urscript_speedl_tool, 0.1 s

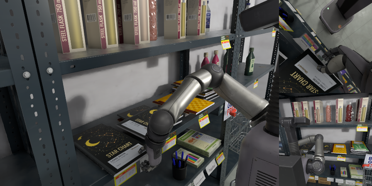R -8 443 586, -59 54 60, 38 84 -38, 27, tips 13 19 104, 18 59 105, 3 59 105, -10 60 102. Base. Camera 459, -2 32 95, 100 5 0

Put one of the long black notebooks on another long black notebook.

speedl(in_tool([-0.106, -0.004, -0.055, -0.50, -0.49, -0.38]), a=5)
rq_move(169)
set_thumb([0.000, 0.000, 0.000])
set_index([0.000, 0.000, 0.000])
set_middle([0.000, 0.000, 0.000])
set_ring([0.000, 0.000, 0.000])
set_base([0.000, 0.000, 0.00])
